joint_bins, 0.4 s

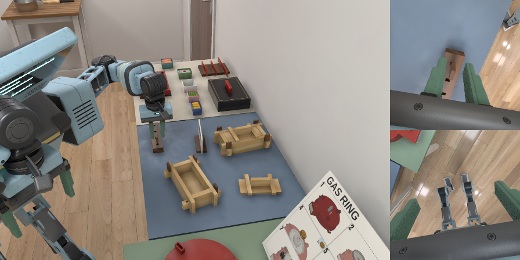R joints 144 19 -69 93 -64 115 -97, 426 -68 350, 0 0 -100, 0 -100 0, 110. L joints -47 58 89 139 93 -100 -25, 222 491 95, 0 -1 -100, -66 -75 0, 26. Torso joints 347. Base. Camera 930 -270 878, -46 65 -60, 82 58 0

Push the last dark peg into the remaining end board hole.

128 128 128 128 128 128 128 255 129 111 128 126 124 127 102 60 128 128 128 128
